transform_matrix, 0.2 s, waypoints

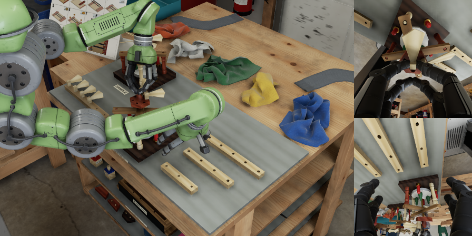R 454 -318 1023, 13 48 -87, -97 26 0, 124, tips 19 -70 147, 18 70 147, -18 70 146, -18 -70 146. L 481 -83 1076, -31 -15 -94, 50 -87 -2, 5, tips 18 10 145, 18 -11 146, -18 -5 145, -18 4 145. Base. Camera -177 -999 1885, 51 57 -64, 73 -68 -2
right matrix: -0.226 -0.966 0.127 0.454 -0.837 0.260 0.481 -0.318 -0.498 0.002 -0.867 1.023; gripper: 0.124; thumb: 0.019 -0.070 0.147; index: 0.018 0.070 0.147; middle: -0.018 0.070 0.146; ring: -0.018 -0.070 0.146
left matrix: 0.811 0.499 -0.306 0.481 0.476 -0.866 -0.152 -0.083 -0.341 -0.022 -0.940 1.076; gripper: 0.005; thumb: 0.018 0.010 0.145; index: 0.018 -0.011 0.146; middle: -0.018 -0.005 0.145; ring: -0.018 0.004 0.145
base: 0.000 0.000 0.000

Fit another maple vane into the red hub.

right matrix: -0.225 -0.965 0.136 0.454 -0.836 0.263 0.482 -0.319 -0.501 -0.005 -0.865 1.023; gripper: 0.125; thumb: 0.019 -0.071 0.147; index: 0.018 0.070 0.146
left matrix: 0.810 0.500 -0.305 0.481 0.477 -0.866 -0.153 -0.083 -0.341 -0.022 -0.940 1.065; gripper: 0.000; thumb: 0.018 -0.014 0.131; index: 0.018 0.024 0.123; middle: -0.018 0.028 0.122; ring: -0.018 -0.029 0.121
base: 0.001 0.000 0.000
